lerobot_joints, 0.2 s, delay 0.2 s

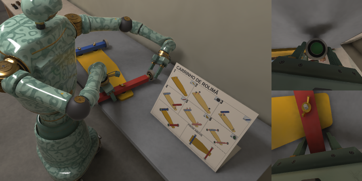R joints 90 5 -100 112 -146 89 33, 370 86 822, 18 23 -96, 79 -61 0, 62. L joints 90 47 -99 51 -74 108 6, 544 312 849, -26 -69 -67, 75 -58 31, 67. Torso joints 250. Base. Camera 782 -695 1648, -24 70 -67, 94 33 1
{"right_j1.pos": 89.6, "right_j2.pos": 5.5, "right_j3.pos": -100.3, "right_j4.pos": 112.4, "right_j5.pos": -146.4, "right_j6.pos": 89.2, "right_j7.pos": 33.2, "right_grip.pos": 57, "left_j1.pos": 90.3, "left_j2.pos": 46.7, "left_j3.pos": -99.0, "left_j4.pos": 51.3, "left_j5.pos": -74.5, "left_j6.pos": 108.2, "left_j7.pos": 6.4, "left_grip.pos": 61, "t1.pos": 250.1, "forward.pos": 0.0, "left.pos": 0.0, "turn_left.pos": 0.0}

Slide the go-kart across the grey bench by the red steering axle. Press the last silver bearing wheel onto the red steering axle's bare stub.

{"right_j1.pos": 89.1, "right_j2.pos": 5.3, "right_j3.pos": -100.7, "right_j4.pos": 112.0, "right_j5.pos": -146.9, "right_j6.pos": 88.7, "right_j7.pos": 33.3, "right_grip.pos": 57, "left_j1.pos": 89.6, "left_j2.pos": 46.5, "left_j3.pos": -98.9, "left_j4.pos": 51.2, "left_j5.pos": -74.3, "left_j6.pos": 107.7, "left_j7.pos": 6.3, "left_grip.pos": 52, "t1.pos": 250.2, "forward.pos": 0.0, "left.pos": 0.0, "turn_left.pos": 0.0}
